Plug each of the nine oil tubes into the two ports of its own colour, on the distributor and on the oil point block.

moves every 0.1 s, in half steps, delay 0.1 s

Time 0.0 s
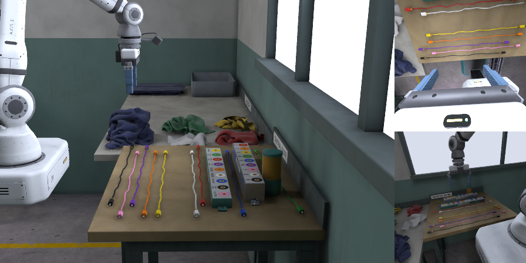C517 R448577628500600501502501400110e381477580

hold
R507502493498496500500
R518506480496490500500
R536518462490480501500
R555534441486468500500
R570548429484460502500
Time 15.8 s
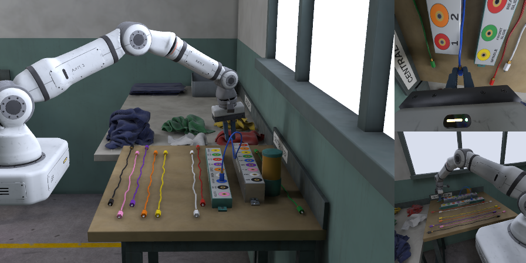C517 R532629668512599511402514484013e451536619

R517458401438484481500
R520466386435488483500
R519482381435492485500
R520492386435492485500
R520500391435490485500
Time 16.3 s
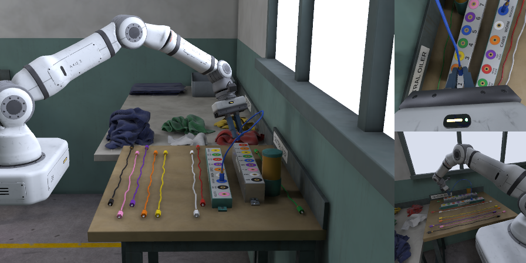C517 R536621642527589463407514465013e448531620

R519502397437488485500
R518504411445488488500
R514504427455490489500
R510510447469494493500
R508512467482496496500
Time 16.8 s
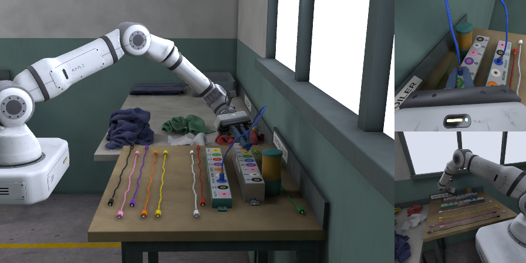C517 R542621615543552427413502450013e451537620

R504510484
R498504496498500500500
hold
hold
R500504496
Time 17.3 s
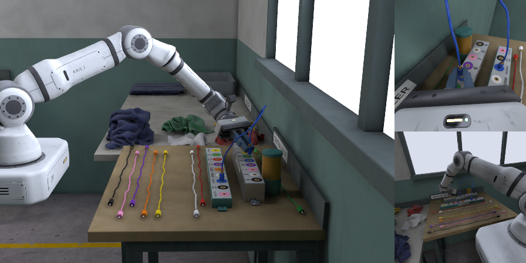C517 R542623612544548424414500450013e452539620

R499506492
R499508492
R498506496
R498506498
R500508500
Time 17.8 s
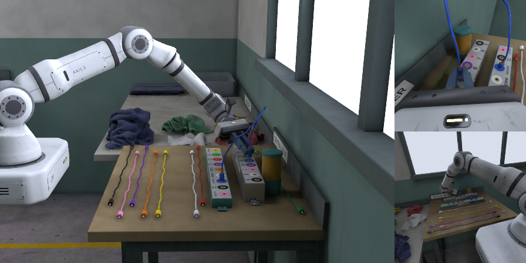C517 R542624611544548424414500450013e453540619

R500516500502500502500
R500522500
R500528500504500502500
R500538502506500505500
R500546502508500505500
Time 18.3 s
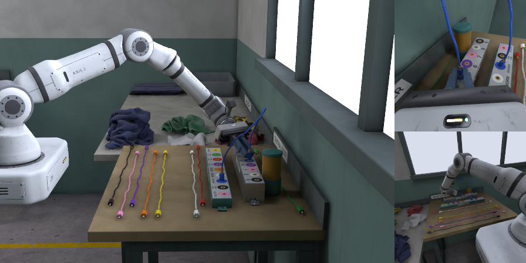C517 R542627611544548424413500450013e453542620

R500552502509500507500
R500548502
R498544500
R500520500503498506500
R500498500500498504500
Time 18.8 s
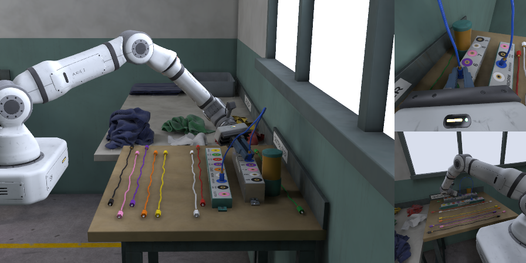C517 R542628611544548424413501450013e454543620

R500492500
R500492500500500500500
hold
hold
R498498500500500500500
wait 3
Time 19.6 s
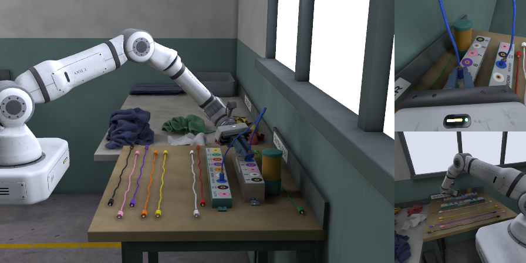C517 R542628611544549425414500450013e453542619

hold
hold
hold
hold
R498498500500500500510
R498498500500500500509
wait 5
R495494508
R488482521498498502500
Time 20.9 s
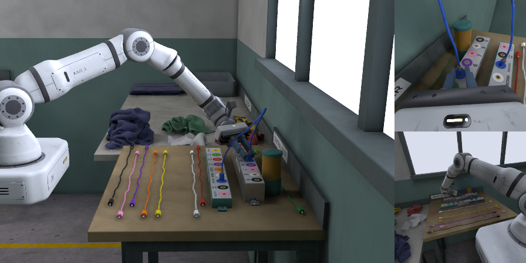C517 R542628611544549425414500450022e453541619

R485456525495490512500
R488428517491480525500
R494402503488470537500
R494388497485462545500
R496380496485456547500
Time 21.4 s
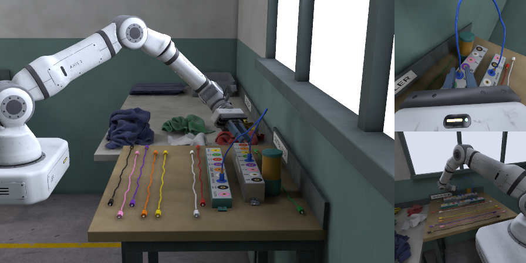C517 R540613615546552428424482438022e447529618

R499378492483452544500
R500392482479452544500
R499414474477452544500
R498440462475452546500
R498462447473452547500
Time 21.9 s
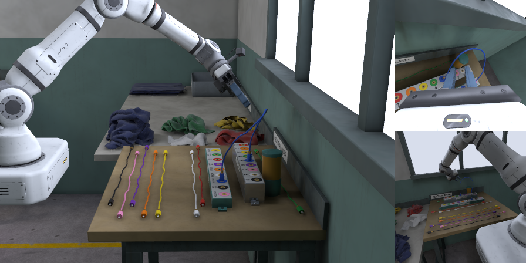C517 R539584611551562440472446421022e435507607

R497484437473454549500
R495504431473456549500
R494524423473456549500
R493536415474458552510
R492552407476458552500
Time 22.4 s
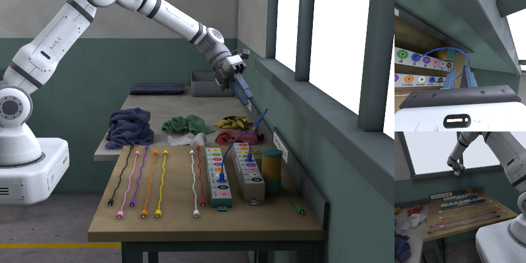C517 R538581594546570445534429438022e433500596

R493566401478458554500
R493574397480458554500
R495582395482458554500
R499588395486454553500
R505588398488452551500
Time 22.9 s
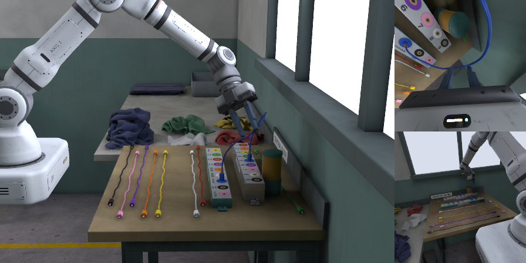C517 R536599567530579446583451475032e441505585

R518588405491448547500
R531588417491444543500
R553580441492442535500
R576570470493444525500
R593558498492446515500
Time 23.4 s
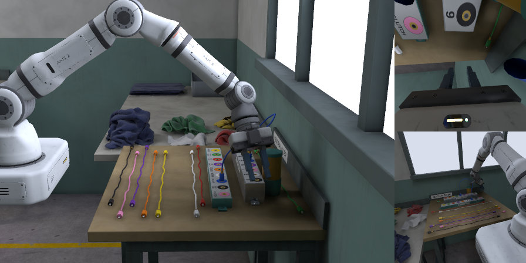C517 R543623543521585451596490524032e455521573

R603550519493450505500
R588538524494460501500
R562528519494472499500
R535514514496484498500
R513504507
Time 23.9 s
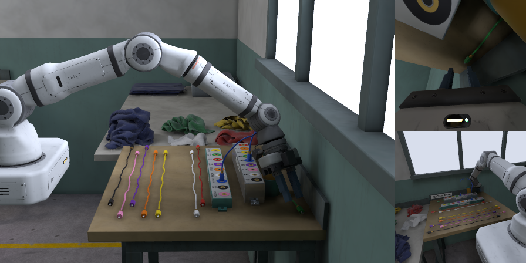C517 R566636545532584457580500560032e466542572

hold
hold
R508510505506498505500
R513522509511498509500
R511532507511498509500
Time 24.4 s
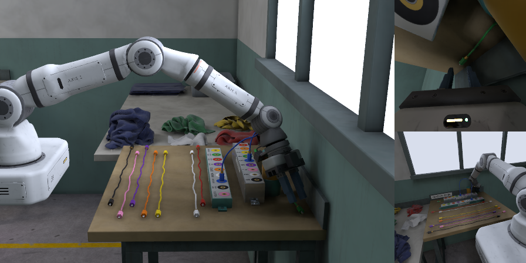C517 R569637547533585459578500563032e467545572

R508532505508498505500
R504524502
R500516500502500500500
hold
hold
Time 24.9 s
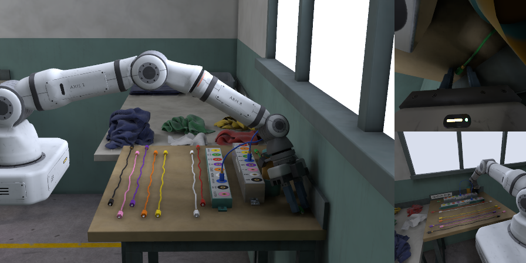C517 R571645548530589464577500564032e469553571

hold
R500502500500500500468
hold
hold
hold
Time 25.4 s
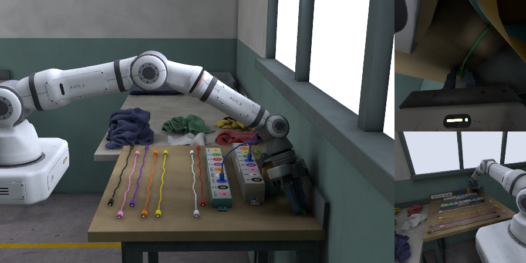C517 R570645548530589465577500564016e469554571

hold
hold
hold
hold
R485492488500502502500
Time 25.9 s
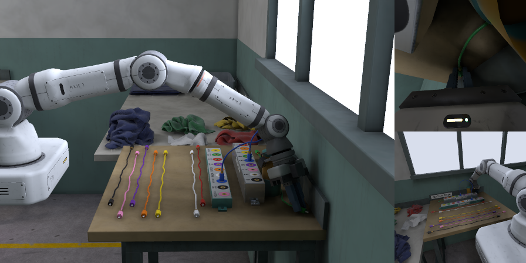C517 R570644548530589465577500564011e469553571

R469482475500504504500
R447476448501508506500
R430476424501512510500
R419476409501514512500
R414474402503518510500
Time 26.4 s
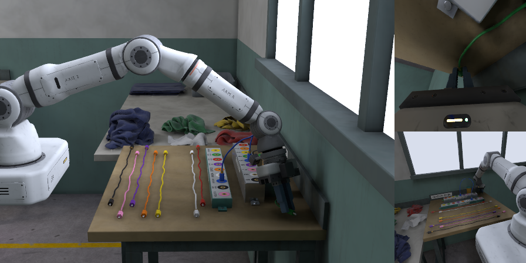C517 R558640535522590463581504558011e466542565

R412468398503520508500
R415464396501522506500
R416464399502524504500
R418462399504524504500
R416464399504528502500
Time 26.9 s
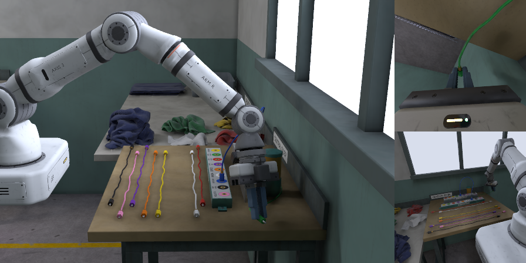C517 R534631507509592462591507541011e456527551

R412468400506534499500
R410474404508542497500
R407478408510548497500
R405486411513554495500
R404494417515560494500
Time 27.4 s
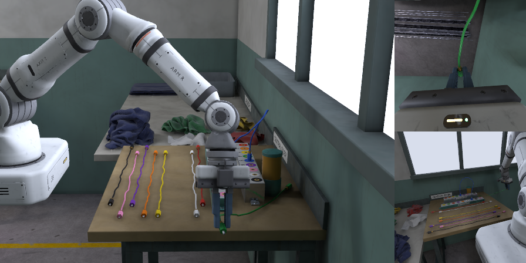C517 R510624480498595469600503504011e444518537

R408498422517562492500
R411502426517560492500
R419502429515552494500
R425502428511542495500
R435500427506528497500
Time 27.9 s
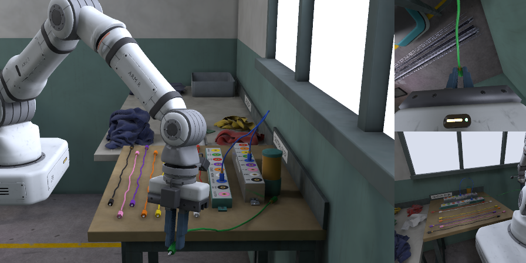C517 R486624459493599486588500453011e433517521

R445500430502514498500
R456498439
R469500454
R485500474
R495500491
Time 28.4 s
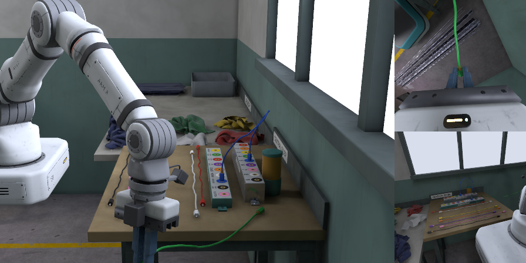C517 R474624443493599489583500444011e426520511

hold
R500498502
R500498504
R494490517500504502500
R486480537497510506500
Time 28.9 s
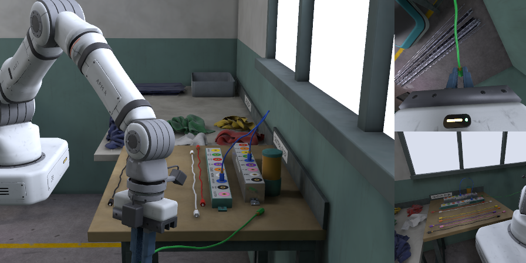C517 R474624444493599489583500444011e426520511

R473470563493520509500
R463464587491528513500
R457462602484530514500
R456460608480532514500
R456458612477532512500
